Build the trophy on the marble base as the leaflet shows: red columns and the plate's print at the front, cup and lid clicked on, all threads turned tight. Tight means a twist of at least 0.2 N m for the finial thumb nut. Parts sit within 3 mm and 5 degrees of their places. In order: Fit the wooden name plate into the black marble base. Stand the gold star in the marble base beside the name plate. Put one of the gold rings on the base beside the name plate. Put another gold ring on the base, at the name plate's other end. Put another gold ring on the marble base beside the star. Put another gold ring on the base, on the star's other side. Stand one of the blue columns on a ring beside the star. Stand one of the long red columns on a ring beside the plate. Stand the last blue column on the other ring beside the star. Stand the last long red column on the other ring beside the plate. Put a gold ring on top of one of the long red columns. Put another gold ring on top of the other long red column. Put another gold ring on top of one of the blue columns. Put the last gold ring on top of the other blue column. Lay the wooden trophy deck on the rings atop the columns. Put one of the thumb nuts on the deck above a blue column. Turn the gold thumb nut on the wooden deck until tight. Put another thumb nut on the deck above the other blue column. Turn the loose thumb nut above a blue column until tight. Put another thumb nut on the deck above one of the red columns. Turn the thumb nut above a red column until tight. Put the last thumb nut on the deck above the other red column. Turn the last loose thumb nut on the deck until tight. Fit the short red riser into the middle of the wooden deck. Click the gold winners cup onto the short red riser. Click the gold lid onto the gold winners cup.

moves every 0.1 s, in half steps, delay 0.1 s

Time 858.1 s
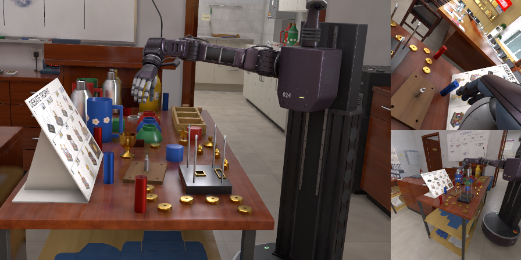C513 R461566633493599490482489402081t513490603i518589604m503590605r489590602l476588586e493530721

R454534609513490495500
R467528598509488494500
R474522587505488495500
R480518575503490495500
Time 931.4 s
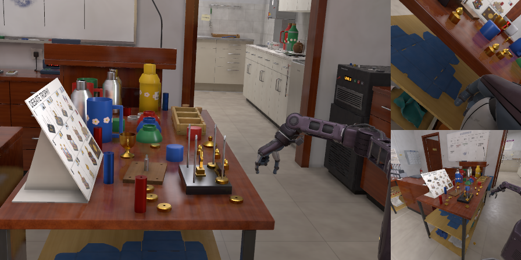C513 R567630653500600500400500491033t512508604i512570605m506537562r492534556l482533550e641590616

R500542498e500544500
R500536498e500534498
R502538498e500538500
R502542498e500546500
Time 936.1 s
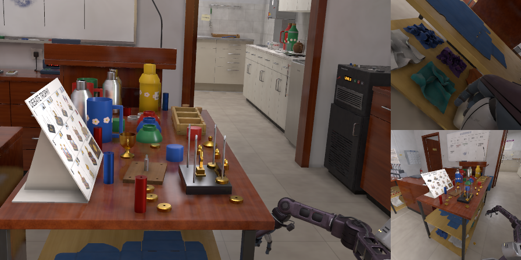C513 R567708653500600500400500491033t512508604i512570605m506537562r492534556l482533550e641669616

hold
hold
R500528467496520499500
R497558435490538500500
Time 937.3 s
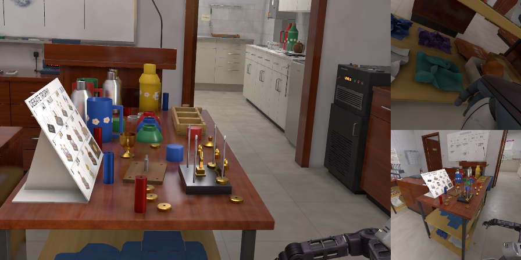C513 R567737621491598485414500552033t512508604i512570605m506537562r492534556l482533550e657676615

R492580430490540510500
R487582435492536510500e453546499
R483584444494532509500e446550496
R480590449494528509500
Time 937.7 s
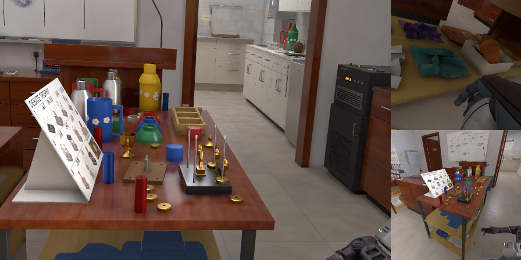C513 R566754606480596481432500574033t512508604i512570605m506537562r492534556l482533550e650684615

R477594458495522507500
R474596462495516507500
R473598467497514507500
R474590471497512505500e453566467
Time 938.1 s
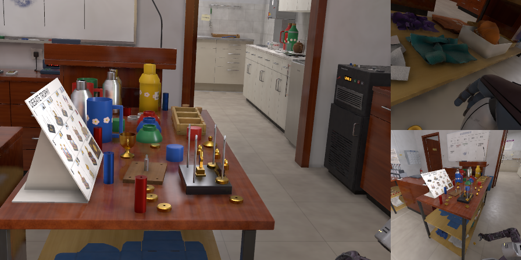C513 R561774597471594481445500584033t512508604i512570605m506537562r492534556l482533550e639699611

R484556481498508502500e467540478
R495518493
hold
R500498500
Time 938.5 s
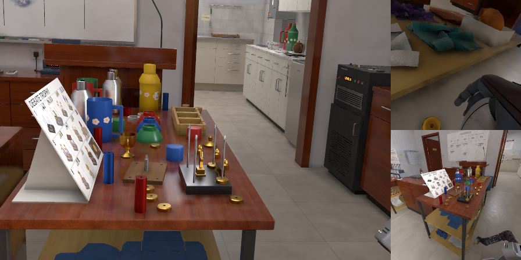C513 R557786593468593482450500587033t512508604i512570605m506537562r492534556l482533550e632708607

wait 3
R498500502
R499500504
hold
R500498500
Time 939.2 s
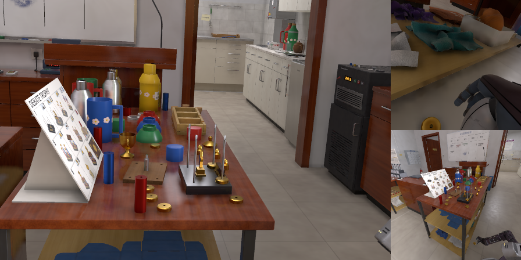C513 R557786593468593482450500587033t512508604i512570605m506537562r492534556l482533550e632708607

hold
hold
R496514501493506514500
R492528502487512527500
R492536502484514534500
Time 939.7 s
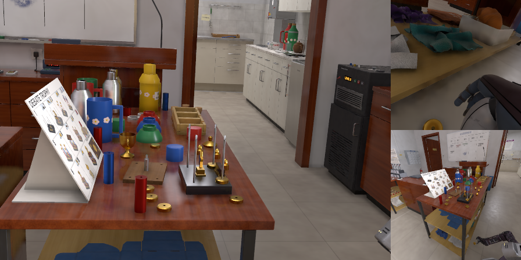C513 R556787593465591480451500587033t512508604i512570605m506537562r492534556l482533550e633709606

R490536500484512534500
R490536500484512534500e530562457
R492534500488514533500e533568449
R498522500492510520500e523546463
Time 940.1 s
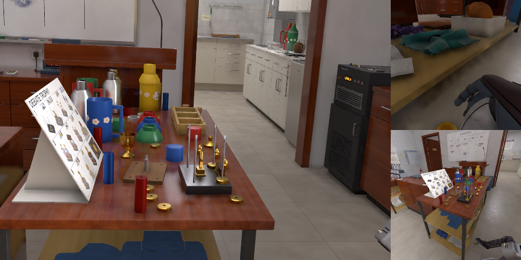C513 R553794593442578474459500591033t512508604i512570605m506537562r492534556l482533550e638720600

R500508500498504509500e509518486
Re503504495
hold
hold
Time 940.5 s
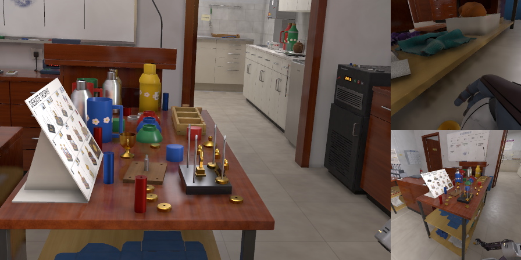C513 R553797593434571474464500593033t512508604i512570605m506537562r492534556l482533550e641726595

R494516499
R487532498e492530471
R489534498e493532467
R496528501e497524474
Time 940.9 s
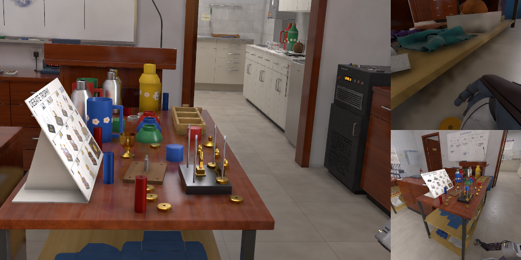C513 R551801593434571474464500593033t512508604i512570605m506537562r492534556l482533550e640728592

R498520500e498518478
R502518500e500516482
R502510500e500508490
Re501504496
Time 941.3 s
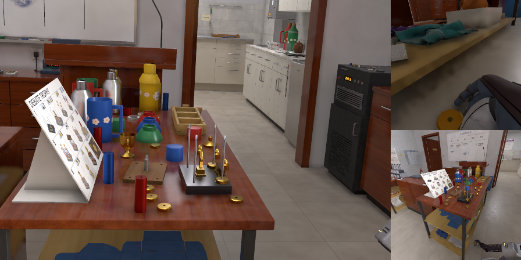C513 R551806593434571474463500593033t512508604i512570605m506537562r492534556l482533550e639733587

hold
Rt500506500i500495500
hold
Ri500495500
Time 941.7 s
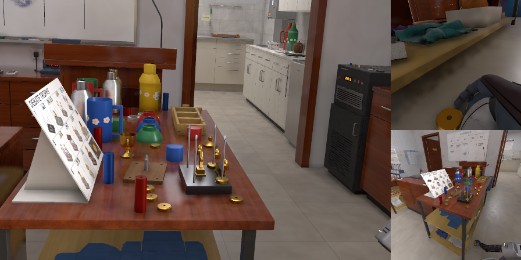C513 R551806593434571474464500593030t513510604i512568605m506537562r492534556l482533550e640733587

Rt499504500i500495500
Rt499504500i500495500
Ri500495500
Rt499504500i500495500
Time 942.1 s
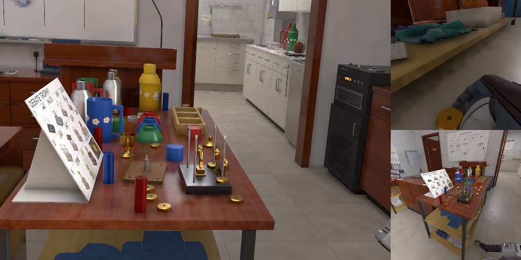C513 R551806593434571474464500593023t513514605i513563605m506537562r492534556l482533550e640733587

Rt499505500i500495500
Rt499501500i500498500
Rt500506499i501493499m500500499r500500499l500500499
Rt500512498i501488497m500500497r500500497l500500498
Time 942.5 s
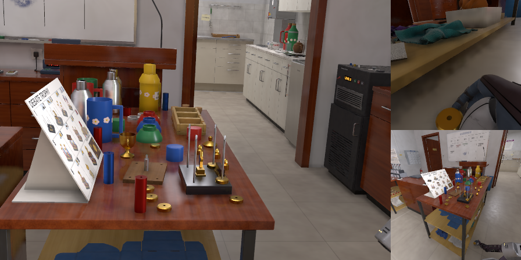C513 R551806593434571474464500593022t513515605i513561606m506537562r492534556l482533550e640733587

Rt500513497i501487497
Rt500508498i501493498m500500497r500500497l501500498
Rt500506499i501495499m500500497l501500498
Rr500500498
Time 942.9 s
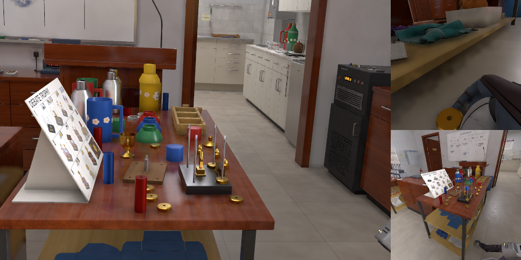C513 R551806593434571474464500593020t513516604i513560605m506537559r492534552l482533548e640733587

Rm500500497r500500498l500500498
Rr500501498
hold
R500496500
R500492500
R502480500e513496506
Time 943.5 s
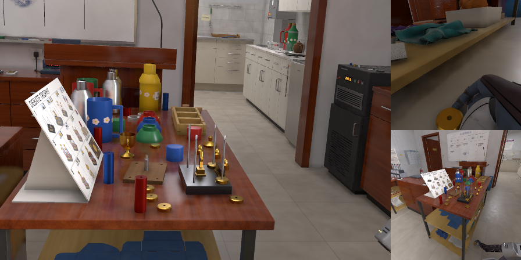C513 R551805593434571474464500593020t513516604i513560605m506537555r492534550l482533545e640733587

R504468501500498498500e524492509
R511452502501494496500e533480524
R523438504504488491500
R534428506506480489500t501508499i501493499m500500499r499501499l500501499
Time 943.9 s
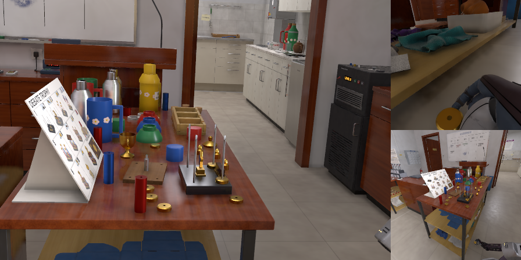C513 R553798593437573473461500592020t513516604i513560605m506537555r492534550l482533545e644731590

R542422506507474484500t501510498i501491498
R544420508511468482500t501511498i501489498m500501498r500501498l500501498
R544420506511466482500t501512498i501488497
R540416504513462481500t501513498i501486497l500501499
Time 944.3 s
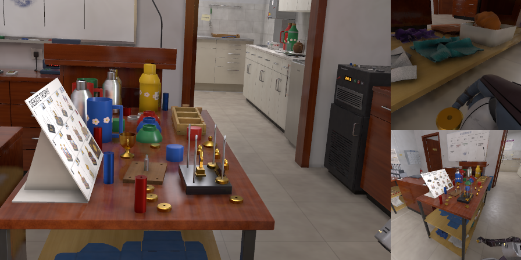C513 R562782594451581468444499583020t513516604i513560605m506538554r492535548l482534544e651715603

R535416503515458483500t501514497r500501499
R529420502515456483500
R522424500517454484500
R516426499518454486500i503486496
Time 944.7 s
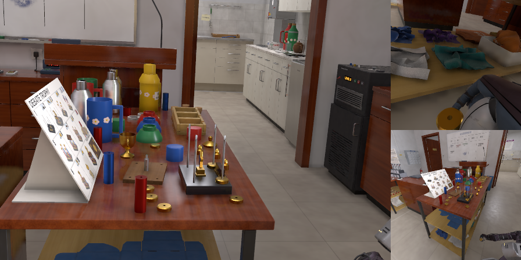C513 R570765595472590466422500563020t513517604i512560605m506538553r492536547l482535543e657696611

R512430498518454488500
R507432496520452490500
R505438497520452490500
R503438495521452492500
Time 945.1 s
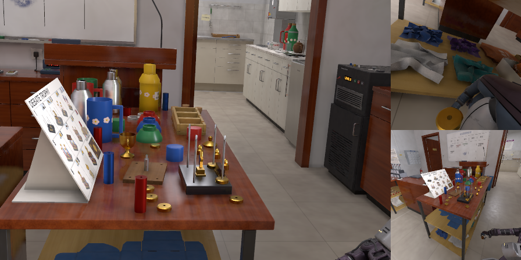C513 R573752595488595472407499538020t513517604i513560605m506538553r492536547l482535543e659684614

R505438495522452496500e505466503
R505438493522452498500e504472501
R503438493520452498500t501511498i500488497
R505442493520452500500t501513498i501487497
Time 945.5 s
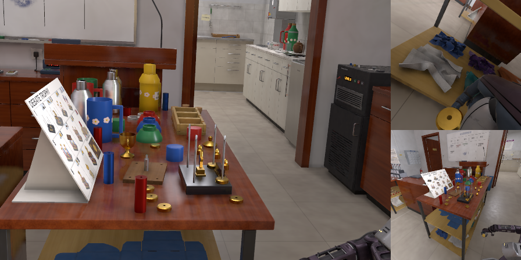C513 R574738594500599487400500500020t513517604i513560605m506538553r492536547l482535543e661678614

R505440493521452502500t501514497i501486497
R505452495517462503500
R502476498
R500494498502494500500t501512498i502488497
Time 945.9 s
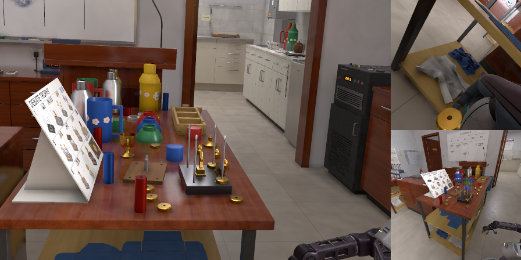C513 R575728593500600499404500472020t513517604i512560605m506538553r492536547l482535543e661675614

Rt501507499i502493498
Rt501505499i501494499
R500500500m500500501r500499501
hold
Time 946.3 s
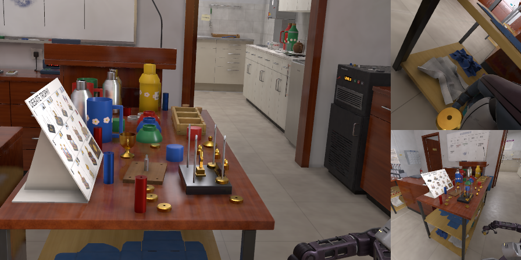C513 R575727593500600500405500470021t514516604i513560605m506538553r492536547l482535543e661675614

Rm500499501l501499501
R500494500
R500486500e502486500
R500478498e500476500
